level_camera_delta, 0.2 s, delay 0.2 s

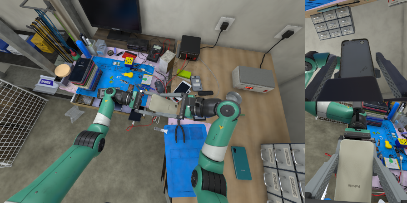R 37 470 170, -80 54 27, 24 -12 96, 73. L 35 508 176, 97 -5 -25, 24 -12 96, 80. Base. Camera 662, 0 93 36, 100 0 0

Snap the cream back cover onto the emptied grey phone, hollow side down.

R569485497497509495494 L477525501503494501500 B500500500
